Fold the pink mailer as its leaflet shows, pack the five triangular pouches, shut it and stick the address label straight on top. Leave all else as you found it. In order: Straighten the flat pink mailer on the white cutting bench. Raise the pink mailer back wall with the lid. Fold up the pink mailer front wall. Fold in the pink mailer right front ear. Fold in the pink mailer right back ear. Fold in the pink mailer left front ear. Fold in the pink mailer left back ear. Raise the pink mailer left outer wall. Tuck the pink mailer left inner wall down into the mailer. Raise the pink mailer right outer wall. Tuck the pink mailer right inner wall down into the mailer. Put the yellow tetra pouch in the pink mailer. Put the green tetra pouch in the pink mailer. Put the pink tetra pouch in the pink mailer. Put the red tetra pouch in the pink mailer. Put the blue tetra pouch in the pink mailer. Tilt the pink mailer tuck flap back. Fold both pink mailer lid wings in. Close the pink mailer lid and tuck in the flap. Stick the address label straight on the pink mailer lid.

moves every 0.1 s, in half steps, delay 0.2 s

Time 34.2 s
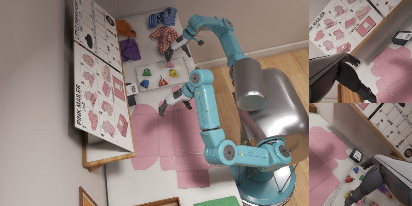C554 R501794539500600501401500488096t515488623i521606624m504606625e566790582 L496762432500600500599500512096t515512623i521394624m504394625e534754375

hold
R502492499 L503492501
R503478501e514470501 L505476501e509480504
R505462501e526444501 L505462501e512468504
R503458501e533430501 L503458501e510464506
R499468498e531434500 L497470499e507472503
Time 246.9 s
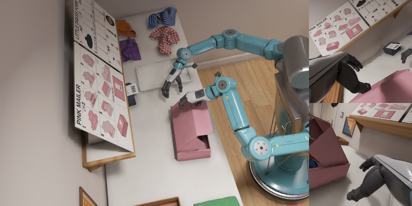C554 R490834510502590457423474441080t515499625i521594626m504594625e575801572 L510787457475596512596523513052t515486624i521419625m504420625e571776388

R468546426 L493504532e501488532
R490546406504500502500
R514540406
R520522439 L498498501500500500500
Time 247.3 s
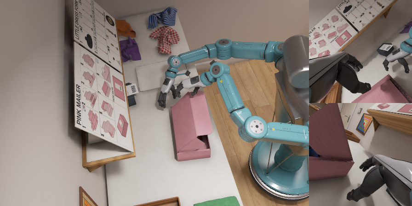C554 R483842498504596471436480426080t515499625i521594626m504594625e563801553 L508788472477597505597523508052t515486624i521419625m504420625e571771408

R511508475500500500500
hold
hold
hold
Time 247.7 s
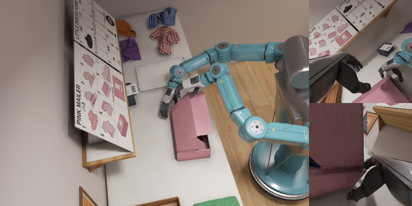C554 R486846488503596471436480426080t515499625i521594626m504594625e563804550 L508788472477597505597523508052t515486624i521419625m504420625e571771407

R520500507500502500500 L538538505500502500500
R537500511500504500500 L568574508500504500500
R530500508 L558582507
L527568502
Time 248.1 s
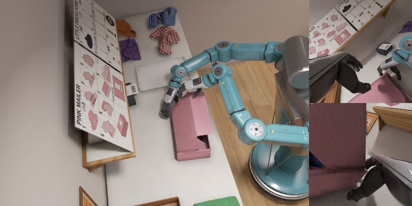C554 R488846488503596471435480426080t515499625i521594626m504594625e563804552 L513794472477597506597523507052t515486624i521419625m504420625e570773406

L504554500500500500500
R500500500500500500500 L495544499500500504500e498520489
L495540499499500517500
L499542498497500525500
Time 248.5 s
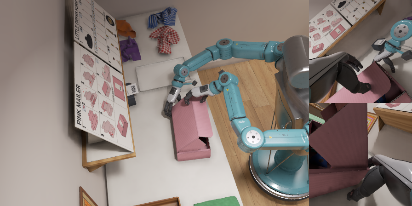C554 R491846489503596471435480427080t515499625i521594626m504594625e566804557 L518806473476597506597524506052t515487624i521419625m504420625e569782402

L500544500498500524500
L500544500500500519500
L503542501498500520500
L507540500497500523500t500497500
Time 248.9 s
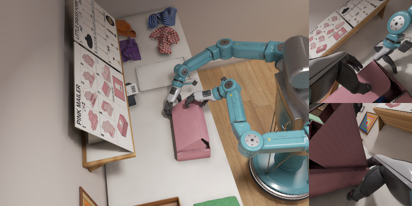C554 R491846489502596471435480427081t515499625i521595625m504594625e566804557 L517814473461592505592539506054t515488624i521419625m504420625e569787399

Ri501499500 L512538500497500525500
L513536499498500524500t500496500e501520502
L507524500499500517500
hold
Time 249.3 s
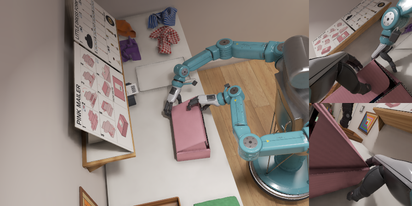C554 R491846489503596471434480427081t515499625i521595625m504594625e566804557 L519822473447585504585553505054t515488624i521419625m504420625e569792399

Ri501499500
Lt500497501
hold
L499508498500500507500
